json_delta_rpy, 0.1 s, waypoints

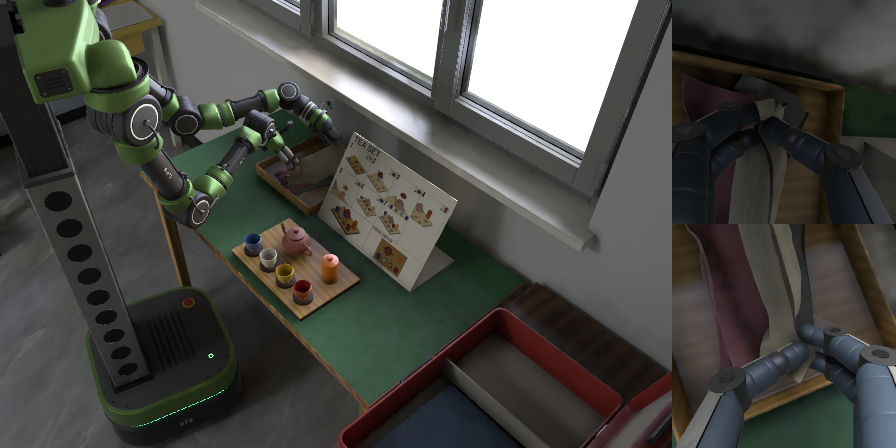R 581 56 103, 50 -15 -86, -4 -99 15, 0, tips 0 11 138, 12 20 145, -12 22 145. L 758 67 111, 50 -20 -84, 23 -91 35, 0, tips 0 -9 139, 12 -21 145, -12 -20 145. Base. Camera -18 -1435 1338, 33 65 -69, 89 -45 0

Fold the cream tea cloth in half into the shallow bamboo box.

{"right": {"position": {"x": -2.8, "y": 18.6, "z": -15.7}, "rotation": {"roll": 2.9, "pitch": 0.4, "yaw": 1.7}, "grip": 0.01, "thumb": {"thumb_x": 0.0, "thumb_y": 10.7, "thumb_z": -7.1}, "index": {"index_x": 0.0, "index_y": -15.1, "index_z": -5.3}, "middle": {"middle_x": 0.0, "middle_y": -15.6, "middle_z": -5.3}}, "left": {"position": {"x": -2.8, "y": 18.9, "z": -10.9}, "rotation": {"roll": -1.1, "pitch": 1.2, "yaw": -0.5}, "thumb": {"thumb_x": 0.0, "thumb_y": -12.2, "thumb_z": -8.3}, "index": {"index_x": 0.0, "index_y": 12.8, "index_z": -4.5}, "middle": {"middle_x": 0.0, "middle_y": 12.9, "middle_z": -4.4}}, "base": {"forward": -0.3, "left": 0.2, "turn_left": 0.0}}
